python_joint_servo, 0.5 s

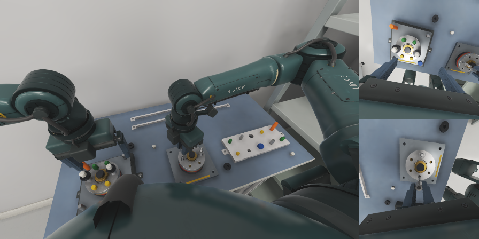R joints 90 39 -99 128 -95 83 -20, 328 -110 131, 0 0 -100, -94 -33 0, 17. L joints 92 39 -89 128 -87 91 -92, 329 109 190, 0 0 -100, -1 -100 0, 107. Torso joints 467. Base. Camera 104 -25 533, 64 -21 -74, -32 -95 0
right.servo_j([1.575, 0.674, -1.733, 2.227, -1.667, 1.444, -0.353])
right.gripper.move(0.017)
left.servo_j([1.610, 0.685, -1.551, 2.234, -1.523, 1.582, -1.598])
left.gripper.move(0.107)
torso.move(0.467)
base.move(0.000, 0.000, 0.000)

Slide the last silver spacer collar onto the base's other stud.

right.servo_j([1.557, 0.670, -1.746, 2.221, -1.691, 1.432, -0.352])
right.gripper.move(0.000)
